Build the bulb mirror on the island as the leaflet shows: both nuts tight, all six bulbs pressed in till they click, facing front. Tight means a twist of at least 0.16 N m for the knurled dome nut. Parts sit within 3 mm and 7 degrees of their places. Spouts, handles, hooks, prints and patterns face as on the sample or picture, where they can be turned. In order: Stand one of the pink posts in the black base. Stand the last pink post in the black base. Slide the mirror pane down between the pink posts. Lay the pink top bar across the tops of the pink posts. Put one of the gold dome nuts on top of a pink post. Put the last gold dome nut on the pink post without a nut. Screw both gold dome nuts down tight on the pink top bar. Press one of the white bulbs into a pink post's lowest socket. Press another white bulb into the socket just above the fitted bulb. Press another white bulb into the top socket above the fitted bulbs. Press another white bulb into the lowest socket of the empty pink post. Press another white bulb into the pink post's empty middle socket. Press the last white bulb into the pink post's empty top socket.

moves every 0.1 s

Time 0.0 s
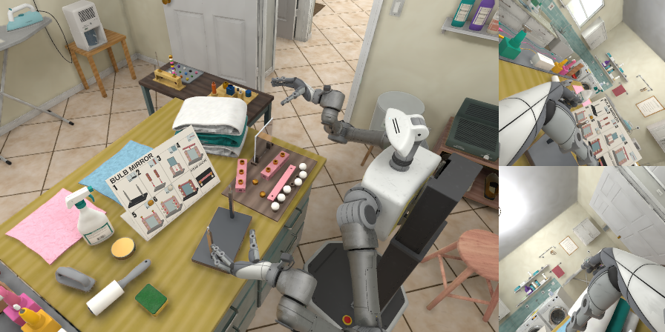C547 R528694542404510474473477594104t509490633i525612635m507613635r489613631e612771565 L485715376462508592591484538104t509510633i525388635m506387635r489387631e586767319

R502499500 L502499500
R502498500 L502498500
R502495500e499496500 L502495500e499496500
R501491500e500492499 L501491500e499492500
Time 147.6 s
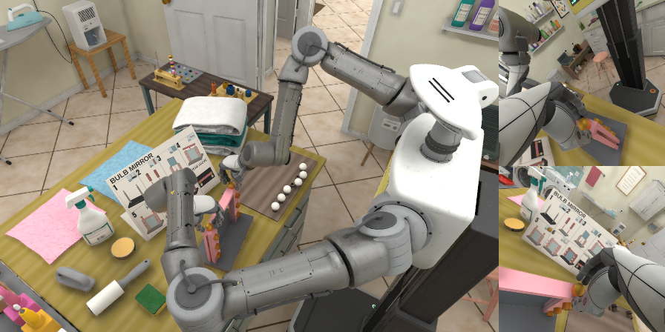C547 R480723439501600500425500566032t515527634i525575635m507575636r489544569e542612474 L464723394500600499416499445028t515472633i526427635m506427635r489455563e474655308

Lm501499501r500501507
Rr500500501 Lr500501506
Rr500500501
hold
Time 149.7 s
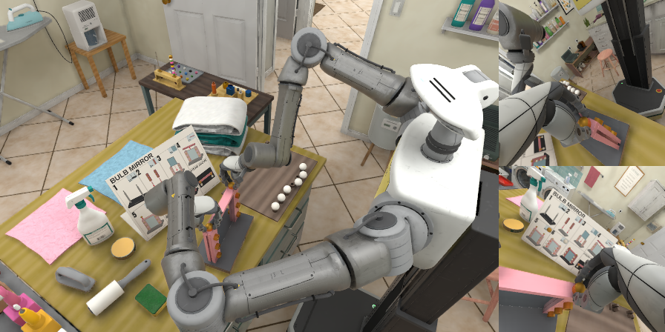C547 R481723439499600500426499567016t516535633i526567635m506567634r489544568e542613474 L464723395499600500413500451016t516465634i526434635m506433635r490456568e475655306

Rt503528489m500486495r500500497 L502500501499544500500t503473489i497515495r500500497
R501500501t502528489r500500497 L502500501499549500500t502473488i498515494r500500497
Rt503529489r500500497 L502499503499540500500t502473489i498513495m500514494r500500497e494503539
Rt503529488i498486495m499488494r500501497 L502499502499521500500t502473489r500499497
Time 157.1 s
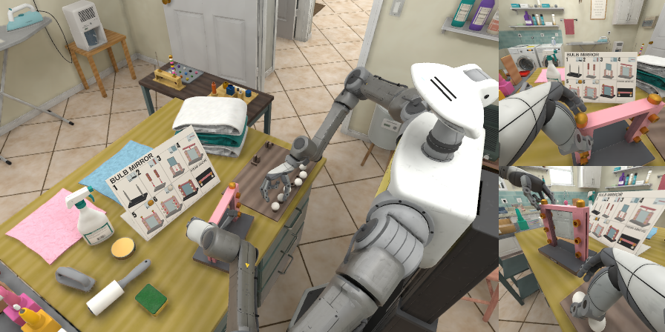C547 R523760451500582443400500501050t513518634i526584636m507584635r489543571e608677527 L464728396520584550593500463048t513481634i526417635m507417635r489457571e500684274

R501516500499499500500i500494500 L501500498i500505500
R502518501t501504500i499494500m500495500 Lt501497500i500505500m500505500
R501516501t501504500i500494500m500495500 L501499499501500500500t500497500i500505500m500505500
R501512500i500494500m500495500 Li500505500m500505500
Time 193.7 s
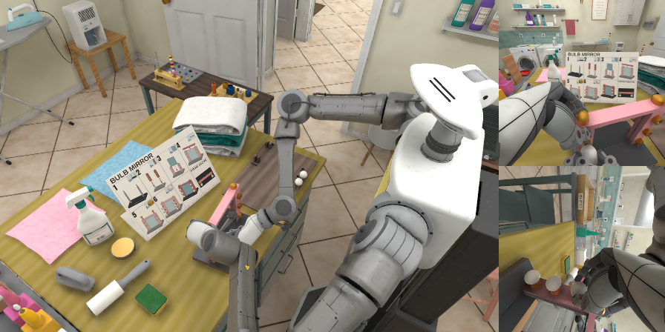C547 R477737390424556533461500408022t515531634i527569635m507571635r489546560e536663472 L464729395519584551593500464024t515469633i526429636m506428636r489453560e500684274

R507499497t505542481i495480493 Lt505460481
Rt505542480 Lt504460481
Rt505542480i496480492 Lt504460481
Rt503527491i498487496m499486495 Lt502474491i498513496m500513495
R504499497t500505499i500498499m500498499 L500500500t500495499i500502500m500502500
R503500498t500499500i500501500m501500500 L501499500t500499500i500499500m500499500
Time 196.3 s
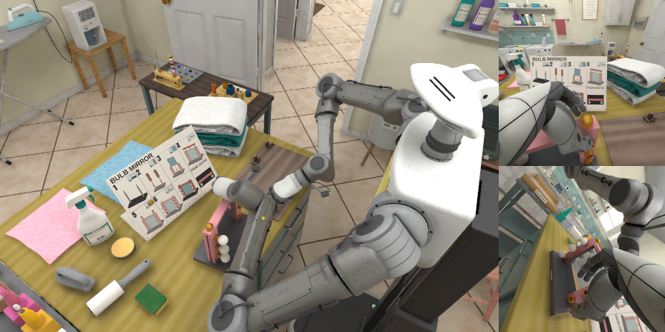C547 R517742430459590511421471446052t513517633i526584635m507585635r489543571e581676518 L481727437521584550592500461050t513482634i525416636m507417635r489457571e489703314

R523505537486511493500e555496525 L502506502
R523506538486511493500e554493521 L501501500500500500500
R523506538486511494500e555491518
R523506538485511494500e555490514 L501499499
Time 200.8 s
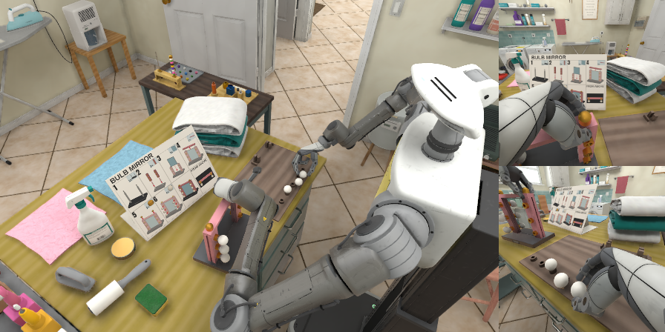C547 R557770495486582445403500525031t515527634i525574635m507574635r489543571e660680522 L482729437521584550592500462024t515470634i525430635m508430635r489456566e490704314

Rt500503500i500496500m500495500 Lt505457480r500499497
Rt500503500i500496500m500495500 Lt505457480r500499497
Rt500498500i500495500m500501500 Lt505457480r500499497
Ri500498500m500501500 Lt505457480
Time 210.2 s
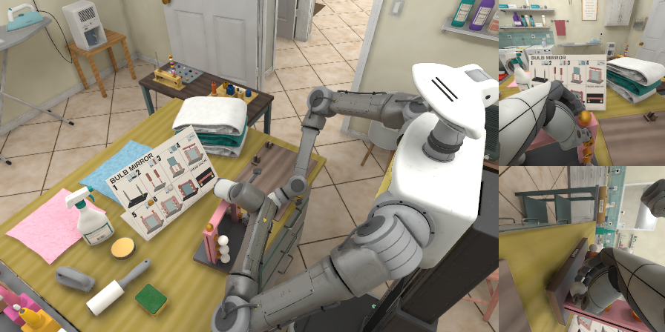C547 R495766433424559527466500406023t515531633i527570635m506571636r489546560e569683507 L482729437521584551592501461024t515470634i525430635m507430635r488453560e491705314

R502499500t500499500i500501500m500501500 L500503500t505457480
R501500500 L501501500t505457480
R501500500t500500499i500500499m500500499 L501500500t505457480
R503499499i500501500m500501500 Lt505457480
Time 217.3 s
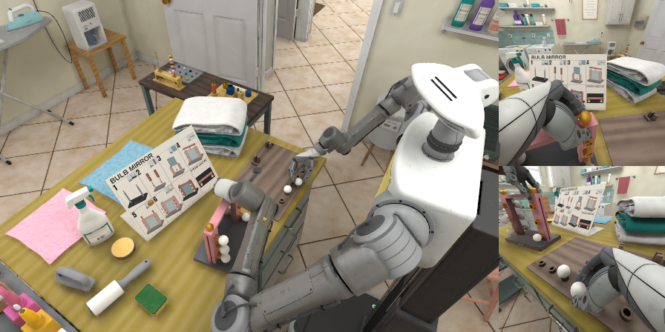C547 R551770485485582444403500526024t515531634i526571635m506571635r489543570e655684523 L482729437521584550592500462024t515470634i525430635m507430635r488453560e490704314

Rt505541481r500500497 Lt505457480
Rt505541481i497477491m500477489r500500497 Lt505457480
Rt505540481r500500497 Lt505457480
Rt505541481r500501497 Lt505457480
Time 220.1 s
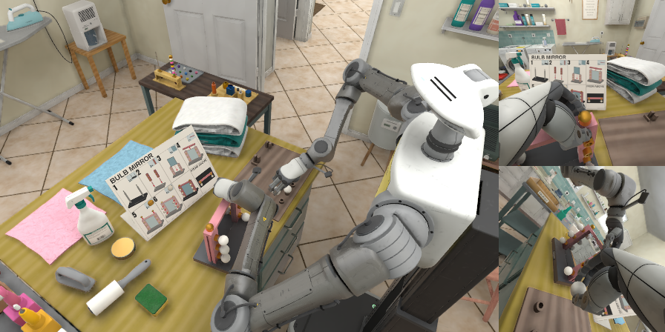C547 R524747451456589508427469440023t515532634i527570635m508571635r489547560e604669529 L482729437521584550592500462024t515470634i525430635m507430635r488453560e490705314

R487498480514489508500t507542480e464499490 Lt504457480
R487500480514489507500t507542480 Lt504457480
R486501480514489507500t507542480 Lt504457480
R487502480514489508500 Lt504457480
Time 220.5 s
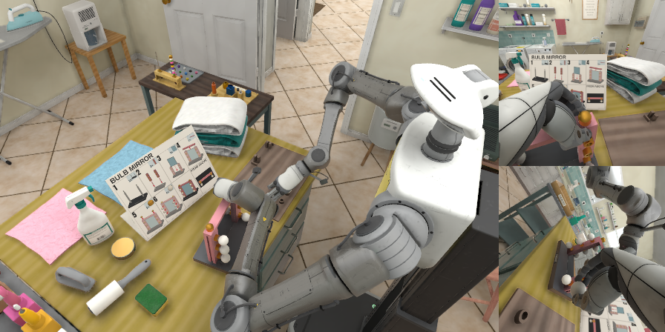C547 R517747443444581517441475423023t515532634i527570635m508571635r489547560e589669524 L482729437521584550592500462024t515470634i525430635m507430635r488453560e490705314

R487503480514489508500 Lt504457480
R488505481514489507500e468500484 Lt504457480
R487506482514489507500e469500483 Lt504457480
R486507482514489508500e470501482 Lt504457480
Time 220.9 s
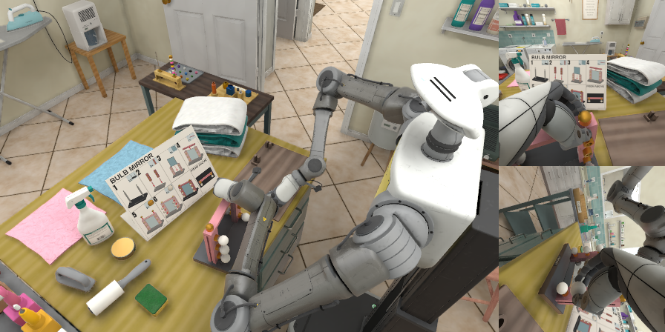C547 R511749435432569523457487411023t515532634i527570635m508571635r489547560e577670517 L482729437521584550592500462024t515470634i525430635m507430635r488453560e490705314

R483507485513489507500 Lt504457480
R481506489512491506500 Lt504457480
R481504496508494504500 Lt504457480
R485502500 Lt504457480i498522492
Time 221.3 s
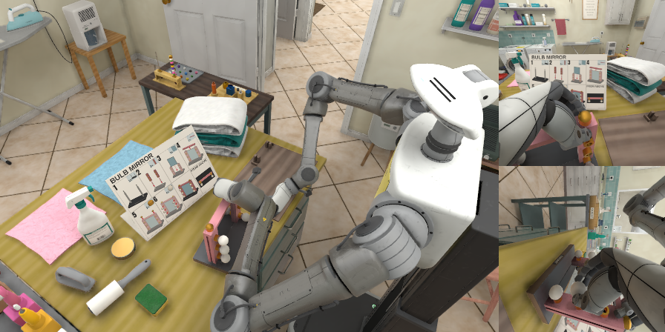C547 R502751431423559524470499405023t515532634i527570635m508571635r489547560e567670511 L481729437521584550592500462024t515470634i525430635m507430635r488453560e490705314

R492499502501499500500 Lt504457480
R498498501 Lt504457480
Lt504457480
Lt504457480
Lt504457480
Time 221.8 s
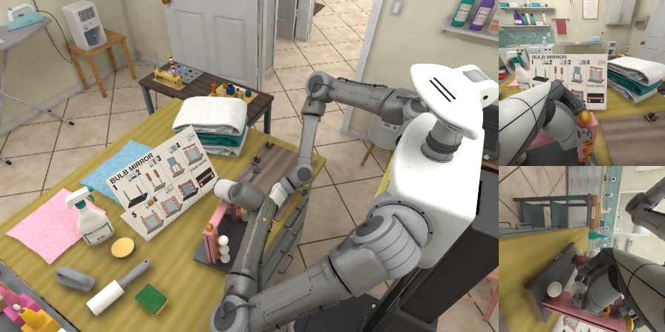C547 R500751431422559524471500404023t515532634i527570635m508571635r489547560e566669510 L481729437521584550592500462024t515470634i527430635m507430635r488453560e490705314

Lt504457480
R501500500 Lt504457480
R502500501 Lt505457480
Lt505457480
Lt505457480
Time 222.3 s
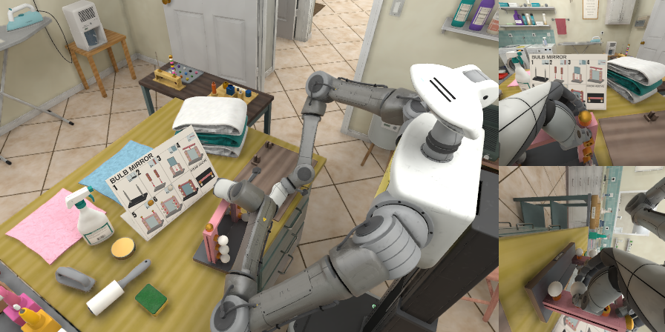C547 R500751432422559524471500404023t515532634i527570635m508571635r489547560e567670511 L481729437521584550592500462024t515470634i527430635m507430635r488453560e490705314

Lt505457480
Lt505457480
R500499499500501501500 Lt505457480
R498499499500503501500 Lt505457480
R496500499501504501500 Lt505457480
R495500500 Lt505457480
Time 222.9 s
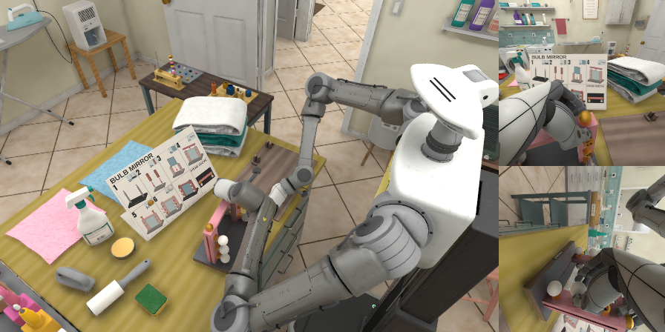C547 R499751432423558526467500405023t515532634i527570635m508571635r489547560e566671510 L482729437521584550592500462024t515470634i527430635m507430635r488453560e490705314

R494499502 Lt505457480
R494498502e497497498 Lt505457480i495522492
R496499502e498497499 Lt505457480
Re499499499 Lt505457480
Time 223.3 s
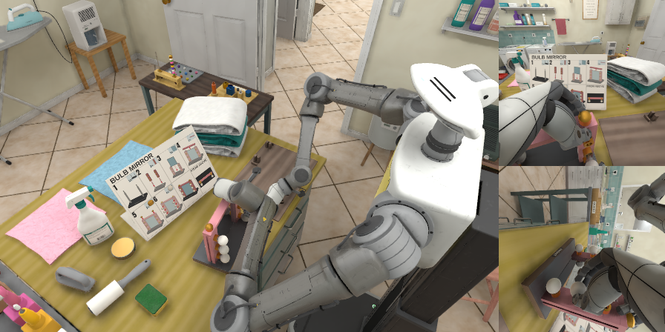C547 R497751432423557527467500406023t515531634i527569635m508571635r489547560e565670509 L481729437521584550592500462024t515470634i525430635m507430635r488453560e490704314

Lt505457480m498522489
Lt505457480
Lt505457480
R500499500 L501501500t505457480
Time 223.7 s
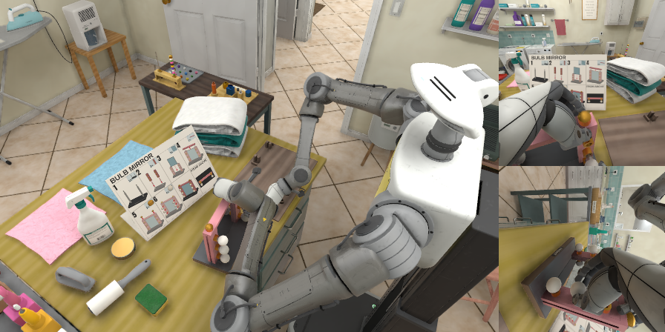C547 R496751433423557527467500406023t515531634i527569635m508571635r489547560e565670509 L481729437521584550592500461024t515470634i524430635m505430635r488453560e490704314

R496499501 L501503500t505457480
R494499503 L502504499t505457480
R493499503 L503506499t505457480
R491499504 L504507499t505458480
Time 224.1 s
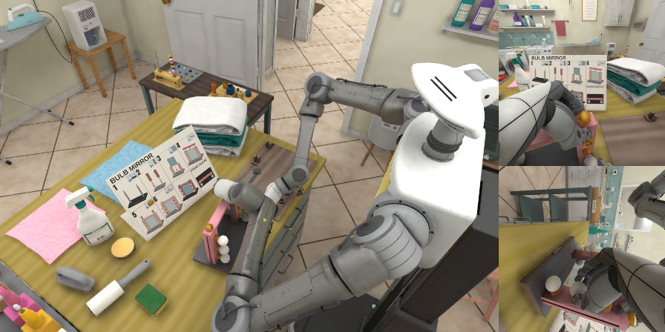C547 R495751433423558527467500406023t515531634i527570635m508571635r489547560e565670509 L481729437520584551592501461024t515469634i524429635m505429635r488453560e491705314

R488499505i495477491m498478489 L506509498t504458480i498523491
R485499507t505542480i495479492m498479490 L507509498t504460481i498525491m501524489
R481499509t505542480e497499498 L509509498t505460481i498525491m501524490
R480499509t505542480e496497498 Lt505461481
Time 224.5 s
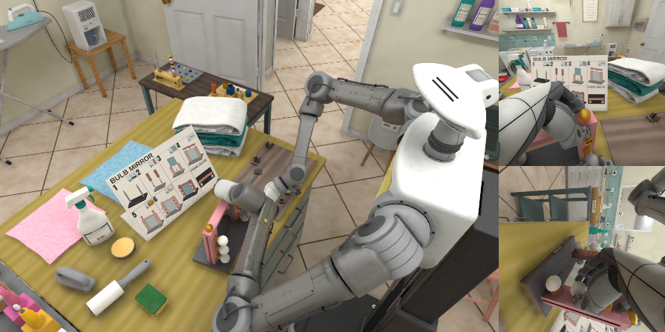C547 R493752434423559526468500405023t515531634i526570635m507570635r489547560e565669509 L481729436518584550593503462024t516465633i526425636m509425636r488453561e491705314

R480499509t505542480 L510509499t505462481
Rt505542480 Lt504463481
Rt505542480 Lt504465482
R488499506t505542480 L511509500t504465482m496529488
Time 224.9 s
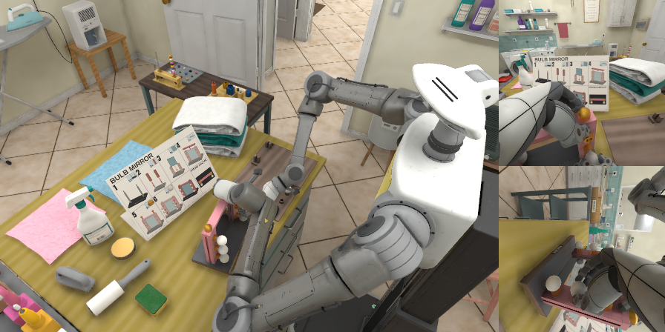C547 R492752434423559526468500405023t515531634i526570635m507570635r489547560e564668509 L481729436517585551593503463024t517462632i526422636m509423637r488453561e491705314

R495499503t505542480 L510509501t504465482
R501499500t505542480 L508509501t504465482
R507499498t505542480 L506508502t504465482
R510499497500501501500t505542480 L504508502t504464481e498498500
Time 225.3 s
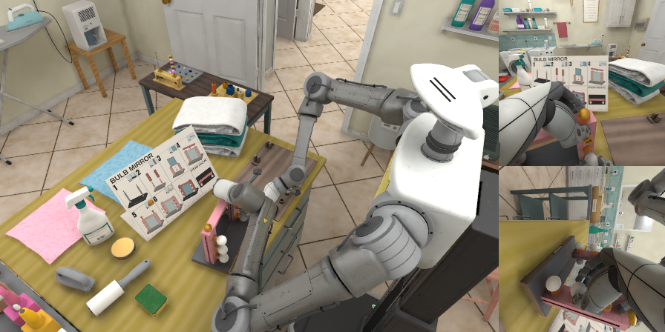C547 R493752434423557527467500406023t515531634i525570635m506571635r489547560e565670509 L481729437518584551593503462024t516465633i526425636m505426636r488453559e491706314

R511498496t505542480m499479490 L503507502t504463482
R510498496t505542480 Lt505461481
Rt505542480e499499499 Lt505460480
Rt505542480 Lt505459480
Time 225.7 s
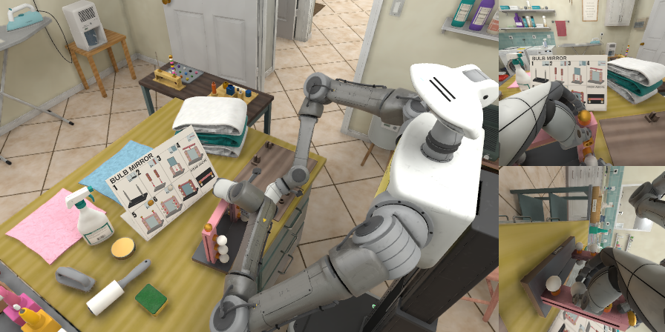C547 R495752433423557528466500406022t515532634i525570635m505570635r489547560e565670509 L481729437520584551592501462024t515469634i526429635m505429635r488453559e490704314

Rt505541480 Lt505458480
Rt505541480 Lt505458480
Rt505541480 Lt505458480
Rt505541480 Lt505457480
Rt505541480 Lt505457480i497522492
Rt504540482i498479492 Lt505457480
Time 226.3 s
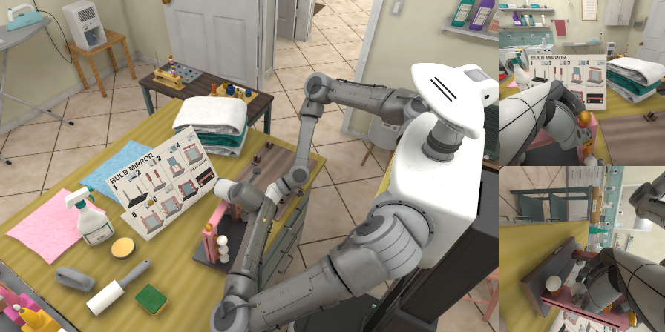C547 R495752433423557528466500406022t515532634i525570635m505570635r489547560e565670509 L481729437521584551592501461024t515470634i526430635m505430635r488453560e490704314

Rt501520494i499490497m500490496 L500505500t505457480
R502498499t500499500i499500500m500500501 L501501500t505457480
Ri499501500m500501500 L501500500t505457480
R501499500 L501500500t505457480
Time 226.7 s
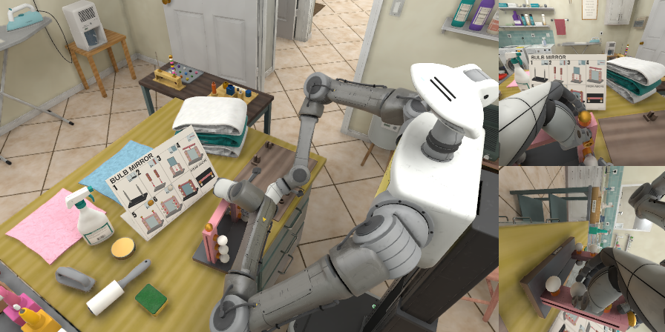C547 R495751433423557527466500406027t515529634i525572636m505572636r489547560e565670509 L482729437521584550592500461024t515470634i526430635m505430635r488453560e490704314

R501499500t500501499i500501499m500501499 Lt505457480
R502499499t500500499i500502500m500501500 Lt505457480
R508498497t499496500i500505500m500505500r500499501 Lt505457480
R515496494t499491500i500508500m501508500r500498505 Lt505457480
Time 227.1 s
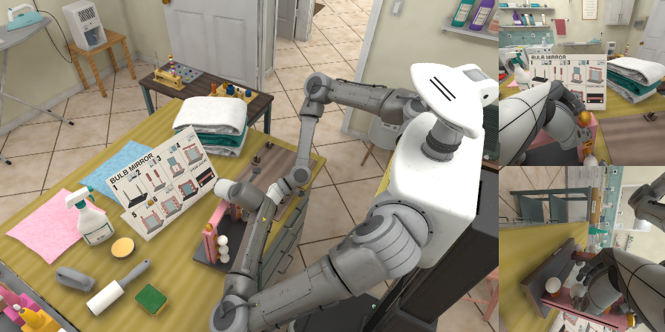C547 R497751432423557527466500406033t515526634i525576635m505576635r489546561e565670509 L481729437521584550592500461024t515470634i526430635m505430635r488453560e490704314

R523494493498501499500t498490500i500510500m501510500r500497507e503499503 Lt505457480
R529493495495504497500t499492500i500508500m501509500r500498507 Lt505457480
R528494501492506494500i500504500m501504500r500499505 Lt505457480
R523496508489508492500r500500503 Lt505457480
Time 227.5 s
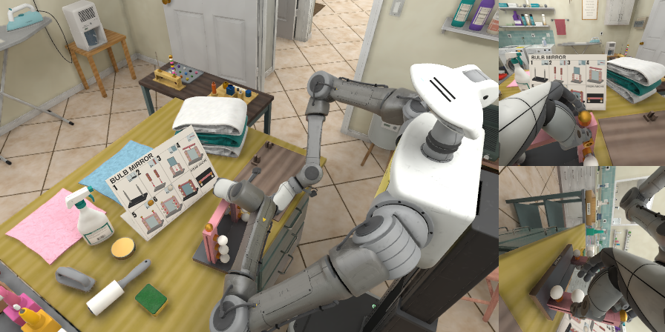C547 R508749431428565527461494408052t513517634i525585635m507585635r489544569e569670512 L481729437521584550592500461024t515470634i526430635m505430635r488453560e490704314

R517498513487509491500r500500502 Lt505457480
R513499515486510491500e524498516 Lt505457480
R511500516486510491500e524497515 Lt505457480
R511500516486509491500e525499513 Lt505457480
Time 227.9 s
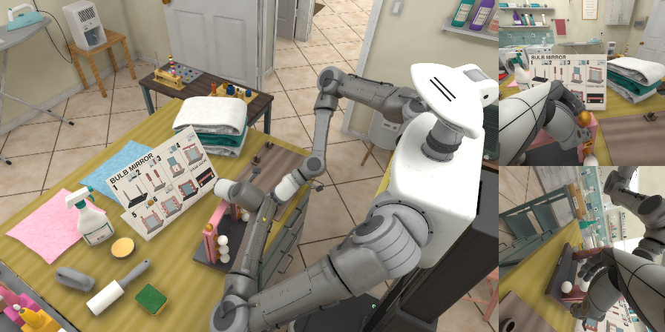C547 R514749438442579521446483417052t513517634i525585635m507585635r489544571e579670519 L481729437521584550592500461024t515470634i526430635m505430635r488453560e490704314

R510500516487509491500e526498514 Lt505457480
R510500517487510491500e525498512 Lt505457480
R510500517486510491500e526498511 Lt505457480
R510501517486510491500 Lt505457480
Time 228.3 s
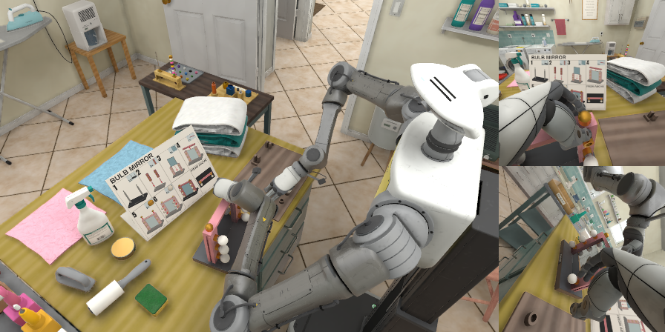C547 R518750445456589512432476430052t513517634i525585635m507585635r489544571e590669524 L481729437521584550592500461024t515470634i526430635m505430635r488453560e490704314

R510500517486509491500 Lt505457480
R510500517487509491500 Lt505457480
R511501517487510491500 Lt505457480
R511501517486510491500 Lt505457480
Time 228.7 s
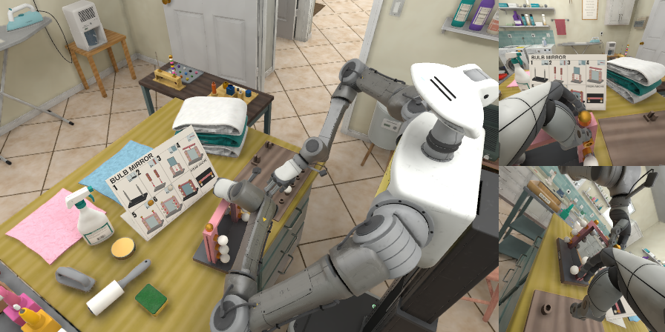C547 R523751451470595499420474446052t513517634i525585635m507585635r489544571e601668528 L482729437521584550592500461024t515470634i526430635m505430635r488453560e490704314

R510501517486510491500 Lt505457480
R510501517487509491500 Lt505457480
R510501517487509490500 Lt505457480
R510501517486510490500 Lt505457480
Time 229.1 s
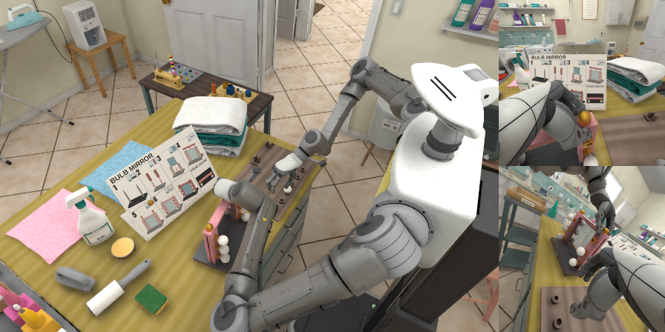C547 R527751458483597483410477462052t513517634i525585635m507585635r489544571e612668530 L482729437521584550592500461024t515470634i526430635m505430635r488453560e490704314

R510502517486510491500 Lt505457480
R511502517487510491500 Lt505457480
R511502517487509491500 Lt505457480
R511502517487509491500 Lt505457480
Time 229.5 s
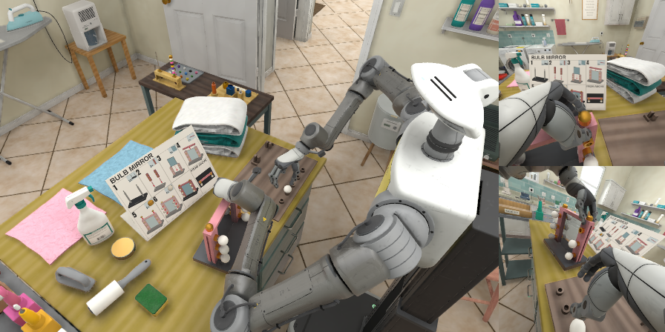C547 R532752465492593465403484480052t513517634i525585635m507585635r489544571e622667531 L482729437521584550592500461024t515470634i526430635m505430635r488453560e490704314

R510503517487510491500 Lt505457480
R511504517486510491500 Lt505457480
R511507516487509491500 Lt505457480
R510511514489508492500 Lt505457480
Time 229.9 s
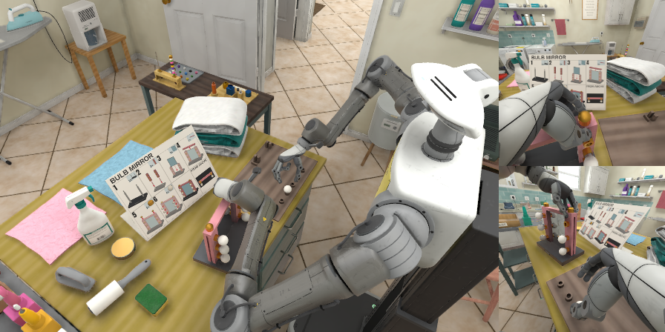C547 R537755472499586448400496495052t513517634i525585635m507585635r489544571e628667531 L482729437521584550592500461024t515470634i526430635m505430635r488453560e490704314

R506513510492506494500 Lt505457480
R504514506495504497500 Lt505457480
R502511502498502499500 Lt505457480
Lt505457480
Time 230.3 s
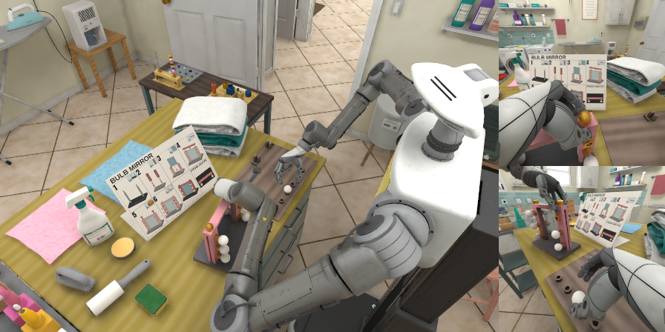C547 R538760474500582442400500501052t513517634i525585635m507585635r489544571e631671531 L482729437521584550592500461024t515470634i525430635m505430635r488453560e490704314

Lt505457480
Lt505457480
Lt505457480
R501499499 Lt505457480
R501501499t500502500i501498500m500498500 Lt505457480
R500506498t501505500i501495500m500495500 Lt505457480
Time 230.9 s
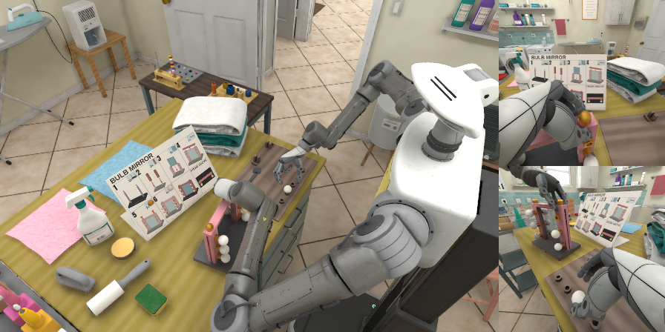C547 R538760474499582443400500501050t513517634i526583635m507583635r489544571e631671530 L482729437521584550592500461024t515470634i526430635m505430635r488453560e490704314

R500512498i500495500m500495500 Lt505457480
R500516498t501504500i500495500m500495500 Lt505457480
R500517499500499499500t501503500i500495500m500495500 Lt505457480
R500515498t500503500i500495500m500495500 Lt505457480
